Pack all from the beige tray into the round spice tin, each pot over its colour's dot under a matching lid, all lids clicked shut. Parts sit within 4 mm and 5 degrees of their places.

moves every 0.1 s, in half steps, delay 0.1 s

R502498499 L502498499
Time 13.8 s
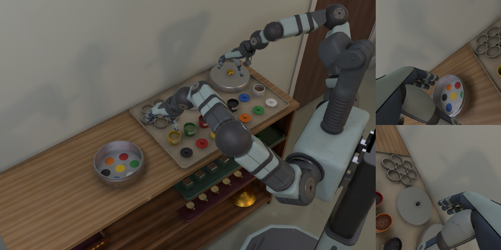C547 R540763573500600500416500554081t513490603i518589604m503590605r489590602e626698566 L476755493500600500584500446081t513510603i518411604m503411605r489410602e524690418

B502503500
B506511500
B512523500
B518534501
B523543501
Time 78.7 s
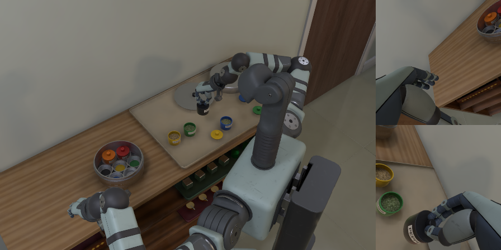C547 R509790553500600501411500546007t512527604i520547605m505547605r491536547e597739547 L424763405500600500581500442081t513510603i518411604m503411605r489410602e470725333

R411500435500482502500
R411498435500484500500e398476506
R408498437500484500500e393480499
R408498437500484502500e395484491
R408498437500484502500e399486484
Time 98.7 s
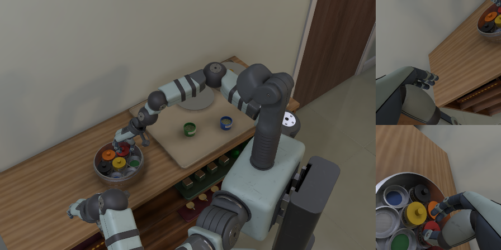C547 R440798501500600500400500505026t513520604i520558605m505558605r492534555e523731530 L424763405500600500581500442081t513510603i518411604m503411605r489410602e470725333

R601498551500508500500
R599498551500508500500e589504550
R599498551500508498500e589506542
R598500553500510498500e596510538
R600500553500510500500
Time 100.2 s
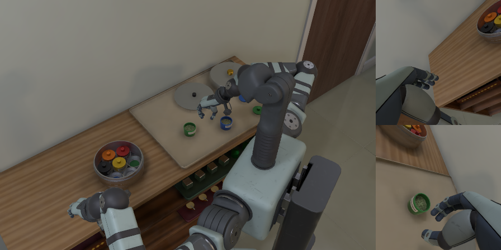C547 R519798543500600500406500535026t513520604i520558605m505558605r492534555e607745543 L424763405500600500581500442081t513510603i518411604m503411605r489410602e470725333

R599500551500526498500e576540442
R599498551500528498500e564530441
R599498551500530498500e562516439
R597498550500532500500e554500439
R597500550500532500500e550490440
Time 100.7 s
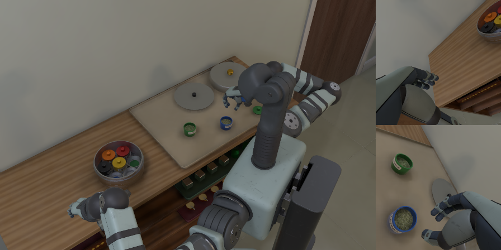C547 R545798557500600500418500557026t513520604i520558605m505558605r492534555e628755527 L424763405500600500581500442081t513510603i518411604m503411605r489410602e470725333

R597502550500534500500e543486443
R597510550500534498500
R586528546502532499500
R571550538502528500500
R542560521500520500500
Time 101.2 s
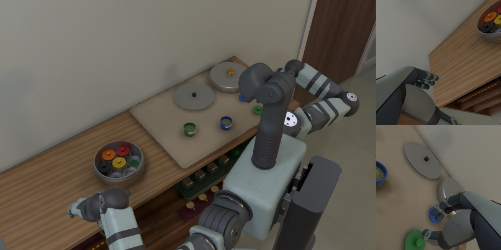C547 R570801570500600500439500579026t513520604i520558605m505558605r492534555e638755512 L424763405500600500581500442081t513510603i518411604m503411605r489410602e470725333

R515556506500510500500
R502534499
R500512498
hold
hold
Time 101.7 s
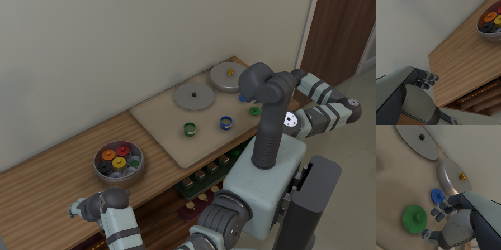C547 R575812573500600500446500584026t513520604i520558605m505558605r492534555e639758508 L424763405500600500581500442081t513510603i518411604m503411605r489410602e470725333

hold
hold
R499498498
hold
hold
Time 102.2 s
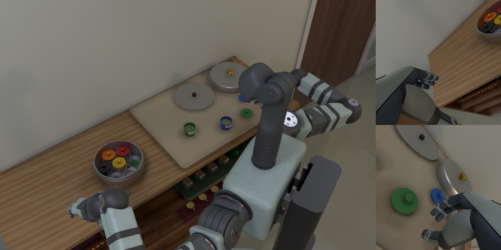C547 R575812573500600500446500584026t513520604i520558605m505558605r492534555e639758508 L424763405500600500581500442081t513510603i518411604m503411605r489410602e470725333

hold
R491482496500494500500
R476470490500488500500
R455476483500480500500
R440492477500474500500
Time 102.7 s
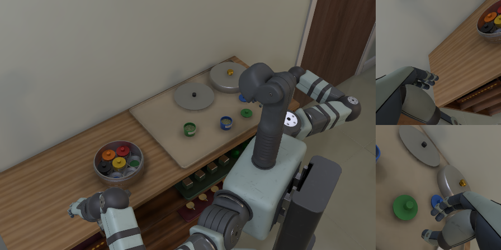C547 R571808571500600500441500581026t513520604i520558605m505558605r492534555e639757510 L424763405500600500581500442081t513510603i518411604m503411605r489410602e470725333

R449510481500476500500
R468522488500484500500
R487518495500492500500
hold
R501500496
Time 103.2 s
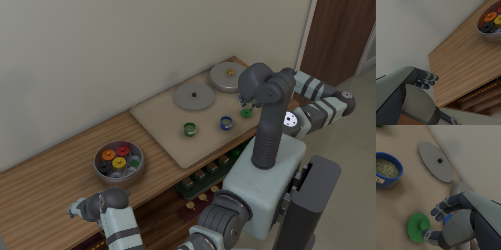C547 R562811568501600500430500571026t513520604i520558605m505558605r492534555e636756516 L424763405500600500581500442081t513510603i518411604m503411605r489410602e470725333

hold
R500500498t500501500i500499500m500498500
R500510500t500502500
R500520500t500507499i500497500m500497499r500500499
R500526500t500502500i500498500m500499500r500500501
